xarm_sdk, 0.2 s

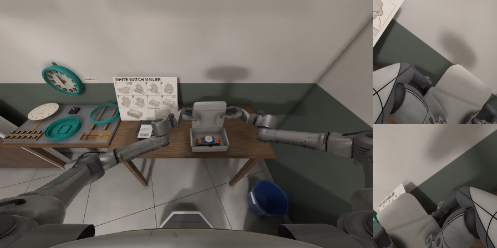R 655 -212 961, -9 97 -24, 100 10 0, 7, tips 17 40 133, 25 64 135, 7 62 134, -11 61 131. L 647 -69 961, 0 -97 -24, -100 0 0, 24, tips 15 -30 134, 25 -69 136, 6 -70 136, -11 -68 131. Base. Head 0 49. Camera 134 -2 1479, 66 0 -75, 0 -100 0
right.set_servo_cartesian([654.6, -212.4, 960.8, -179.8, -76.1, 95.3])
right.set_gripper_position(58)
right.move_thumb(17.0, 40.2, 132.8)
right.move_index(25.0, 64.3, 134.9)
right.move_middle(6.5, 62.5, 134.0)
right.move_ring(-11.0, 61.0, 131.2)
left.set_servo_cartesian([647.3, -69.3, 961.1, -179.8, -76.1, -90.1])
left.set_gripper_position(193)
left.move_thumb(15.2, -30.0, 134.3)
left.move_index(24.5, -69.2, 135.6)
left.move_middle(6.3, -70.3, 135.7)
left.move_ring(-11.2, -67.9, 131.5)
base.move(0.0, 0.0, 0.0)
head.move(0.0, 48.7)

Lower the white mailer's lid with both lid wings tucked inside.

right.set_servo_cartesian([656.3, -206.5, 956.6, -179.6, -76.2, 93.1])
right.set_gripper_position(0)
right.move_thumb(18.0, 45.2, 130.8)
right.move_index(24.6, 62.0, 134.4)
right.move_middle(6.5, 61.3, 133.8)
right.move_ring(-11.0, 60.9, 131.2)
left.set_servo_cartesian([649.9, -74.4, 957.0, -180.0, -76.1, -87.9])
left.set_gripper_position(0)
left.move_thumb(18.2, -56.0, 125.3)
left.move_index(23.5, -56.2, 130.6)
left.move_middle(6.3, -63.3, 132.7)
left.move_ring(-11.1, -66.0, 131.4)
base.move(0.1, 0.1, 0.0)
